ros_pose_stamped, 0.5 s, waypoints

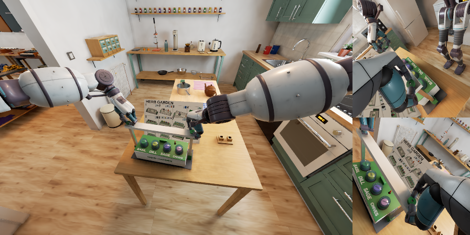R 584 -26 256, -1 1 -100, 89 45 -1, 9, tips 24 37 133, 27 76 135, 9 56 79. L 610 330 256, 0 -1 -100, 34 94 0, 9, tips 24 -36 133, 26 -76 135, 9 -56 79. Base. Camera 161 9 714, 75 9 -65, 12 -99 0
right_pose: {position: {x: 0.5840, y: -0.0264, z: 0.2562}, orientation: {x: -0.525, y: -0.851, z: 0.000, w: 0.005}}
right_gripper: {position: 0.0085}
right_thumb: {thumb_x: 0.0238, thumb_y: 0.0367, thumb_z: 0.1327}
right_index: {index_x: 0.0265, index_y: 0.0757, index_z: 0.1349}
right_middle: {middle_x: 0.0089, middle_y: 0.0555, middle_z: 0.0789}
left_pose: {position: {x: 0.6100, y: 0.3299, z: 0.2565}, orientation: {x: 0.174, y: 0.985, z: -0.003, w: 0.002}}
left_gripper: {position: 0.0090}
left_thumb: {thumb_x: 0.0244, thumb_y: -0.0363, thumb_z: 0.1333}
left_index: {index_x: 0.0264, index_y: -0.0757, index_z: 0.1354}
left_middle: {middle_x: 0.0090, middle_y: -0.0556, middle_z: 0.0788}
base: {forward: 0.0000, left: 0.0000, turn_left: 0.000}

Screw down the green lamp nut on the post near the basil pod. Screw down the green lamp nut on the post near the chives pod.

right_pose: {position: {x: 0.5816, y: -0.0267, z: 0.2556}, orientation: {x: -0.883, y: -0.470, z: -0.004, w: 0.001}}
right_gripper: {position: 0.0000}
right_thumb: {thumb_x: 0.0260, thumb_y: 0.0448, thumb_z: 0.1296}
right_index: {index_x: 0.0274, index_y: 0.0688, index_z: 0.1324}
right_middle: {middle_x: 0.0089, middle_y: 0.0547, middle_z: 0.0794}
left_pose: {position: {x: 0.6059, y: 0.3287, z: 0.2553}, orientation: {x: 0.646, y: 0.764, z: 0.000, w: -0.003}}
left_gripper: {position: 0.0000}
left_thumb: {thumb_x: 0.0250, thumb_y: -0.0450, thumb_z: 0.1307}
left_index: {index_x: 0.0273, index_y: -0.0681, index_z: 0.1319}
left_middle: {middle_x: 0.0090, middle_y: -0.0548, middle_z: 0.0793}
base: {forward: -0.0001, left: -0.0001, turn_left: 0.000}
